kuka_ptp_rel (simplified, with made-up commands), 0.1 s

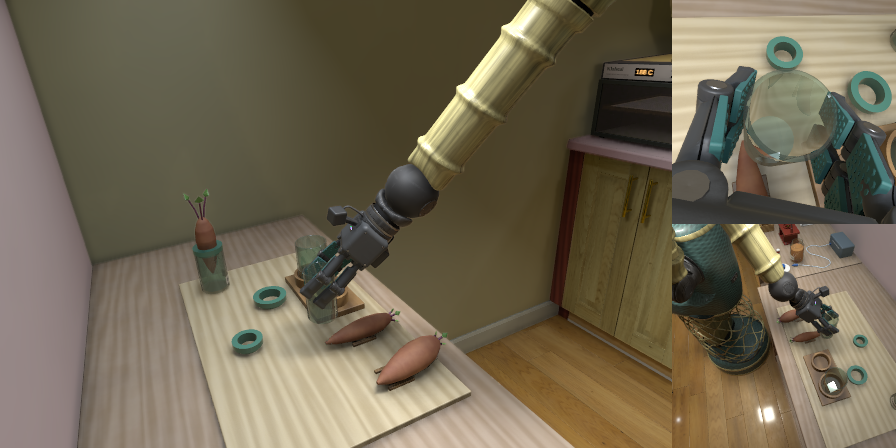R joints 164 -4 -3 128 126 -17 48, 720 -196 130, 71 15 -69, 19 -98 -1, 54. Torso joints 478. Camera 536 457 532, 20 -90 -39, -98 -18 -7

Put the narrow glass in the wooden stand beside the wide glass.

PTP_REL {A1 -0.31, A2 -1.49, A3 -1.39, A4 -0.07, A5 2.83, A6 0.59, A7 0.91}
GRIP(46.7)
